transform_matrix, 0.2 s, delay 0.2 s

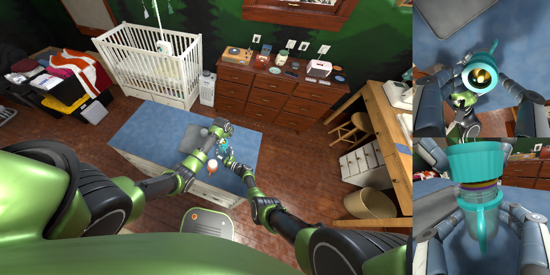R 596 -13 48, 87 46 -17, 46 -89 0, 59, tips 0 -38 145, 12 38 147, -12 38 146. L 605 -10 132, -7 6 -100, 78 -62 -9, 56, tips 0 36 145, 12 -37 147, -12 -37 146. Base. Camera 103 13 944, 53 11 -84, 19 -98 0
right matrix: 0.154 0.464 0.873 0.596 0.080 -0.886 0.457 -0.013 0.985 0.000 -0.174 0.048; gripper: 0.059; thumb: 0.000 -0.038 0.145; index: 0.012 0.038 0.147; middle: -0.012 0.038 0.146
left matrix: 0.626 0.777 -0.072 0.605 0.780 -0.623 0.055 -0.010 -0.002 -0.091 -0.996 0.132; gripper: 0.056; thumb: 0.000 0.036 0.145; index: 0.012 -0.037 0.147; middle: -0.012 -0.037 0.146
base: 0.000 0.000 0.000

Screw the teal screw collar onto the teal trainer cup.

right matrix: 0.154 0.464 0.873 0.596 0.080 -0.886 0.457 -0.013 0.985 0.000 -0.173 0.048; gripper: 0.044; thumb: 0.000 -0.008 0.136; index: 0.012 0.012 0.141; middle: -0.012 0.011 0.140
left matrix: 0.626 0.777 -0.073 0.603 0.780 -0.623 0.055 -0.009 -0.002 -0.091 -0.996 0.119; gripper: 0.041; thumb: 0.000 0.006 0.136; index: 0.012 -0.012 0.141; middle: -0.012 -0.012 0.140
